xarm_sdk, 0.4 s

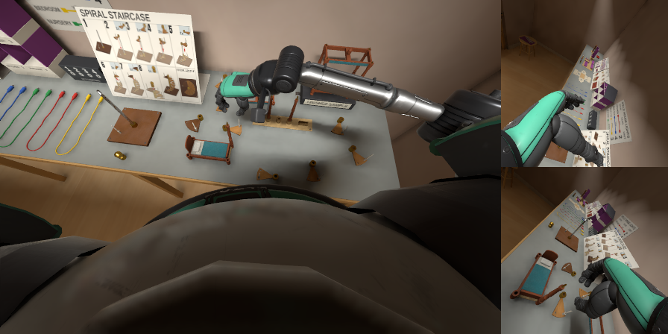R 411 -3 198, 18 11 -98, 48 86 18, 27, tips 15 26 124, 24 68 125, 6 68 125, -10 40 66, -21 39 60. L 410 406 685, 89 -1 -46, 13 -95 27, 96, tips 15 12 123, 21 -106 124, 4 -106 125, -13 -107 122, -28 -104 102. Base. Head -8 68. Camera 59 -8 602, 37 -5 -93, -14 -99 0
right.set_servo_cartesian([410.6, -3.1, 197.6, 169.4, 5.6, 149.9])
right.set_gripper_position(238)
right.move_thumb(15.1, 25.9, 124.1)
right.move_index(23.6, 67.9, 125.2)
right.move_middle(6.4, 67.6, 125.2)
right.move_ring(-10.0, 40.2, 66.1)
right.move_little(-21.4, 39.0, 60.0)
left.set_servo_cartesian([409.8, 406.1, 684.9, 149.2, -58.0, 34.8])
left.set_gripper_position(850)
left.move_thumb(15.0, 12.0, 123.1)
left.move_index(21.1, -105.6, 124.2)
left.move_middle(4.0, -106.2, 125.3)
left.move_ring(-12.6, -106.9, 121.5)
left.move_little(-28.2, -104.4, 102.2)
base.move(0.0, 0.0, 0.0)
head.move(-8.2, 67.9)

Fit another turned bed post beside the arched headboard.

right.set_servo_cartesian([441.7, -37.6, 199.0, 161.4, 7.8, 134.6])
right.set_gripper_position(235)
right.move_thumb(14.7, 26.8, 124.2)
right.move_index(23.7, 67.6, 125.2)
right.move_middle(6.4, 67.8, 125.2)
right.move_ring(-10.0, 40.2, 66.4)
right.move_little(-21.0, 39.1, 60.3)
left.set_servo_cartesian([410.2, 406.2, 685.5, 149.2, -58.0, 34.8])
base.move(0.1, 0.0, 0.0)
